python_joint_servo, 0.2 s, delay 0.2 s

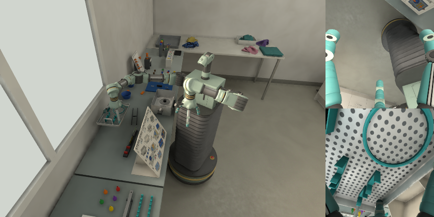R joints 100 48 -94 59 -126 119 32, 584 -450 167, 0 1 -100, -47 88 1, 142, tips 0 -102 130, 95 54 130, -94 54 132. L joints 122 25 -89 94 -105 127 -62, 442 91 343, 0 0 -100, 0 -100 0, 142, tips 0 82 147, 71 -41 147, -71 -41 147. Torso joints 325. Base. Camera 1287 500 1143, -63 -46 -63, -60 80 2
right.servo_j([1.751, 0.844, -1.647, 1.022, -2.192, 2.069, 0.564])
right.gripper.move(0.142)
right.move_thumb(0.000, -0.102, 0.130)
right.move_index(0.095, 0.054, 0.130)
right.move_middle(-0.094, 0.054, 0.132)
left.servo_j([2.128, 0.433, -1.552, 1.647, -1.827, 2.214, -1.082])
left.gripper.move(0.142)
left.move_thumb(0.000, 0.082, 0.147)
left.move_index(0.071, -0.041, 0.147)
left.move_middle(-0.071, -0.041, 0.147)
torso.move(0.325)
base.move(0.000, 0.000, 0.000)

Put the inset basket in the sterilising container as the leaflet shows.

right.servo_j([1.755, 0.843, -1.649, 1.021, -2.195, 2.069, 0.564])
right.move_thumb(0.000, -0.133, 0.097)
right.move_index(0.100, 0.069, 0.111)
right.move_middle(-0.100, 0.069, 0.112)
left.servo_j([2.128, 0.431, -1.552, 1.645, -1.828, 2.214, -1.083])
base.move(-0.014, -0.008, -0.008)
